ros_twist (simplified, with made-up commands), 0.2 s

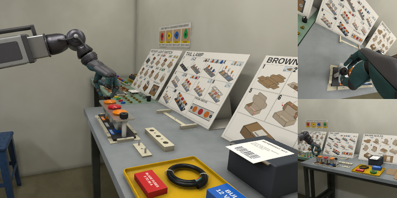R 640 143 96, -1 0 -100, 99 -16 -1, 30, tips 15 25 122, 24 70 123, 6 70 123, -8 29 71, -18 31 63. Base. Camera 727 -732 282, 9 97 -23, 100 -9 3

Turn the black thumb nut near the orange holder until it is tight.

twist: {linear: {x: 0.003, y: -0.002, z: -0.005}, angular: {x: 0.00, y: -0.01, z: 2.01}}
gripper: {position: 0.029}
thumb: {thumb_x: -0.001, thumb_y: 0.006, thumb_z: -0.001}
index: {index_x: 0.000, index_y: -0.006, index_z: 0.001}
middle: {middle_x: 0.000, middle_y: 0.000, middle_z: 0.000}
ring: {ring_x: -0.005, ring_y: 0.004, ring_z: 0.014}
little: {little_x: 0.000, little_y: 0.002, little_z: 0.013}
cmd_vel: {linear: {x: 0.000, y: 0.000}, angular: {z: 0.00}}
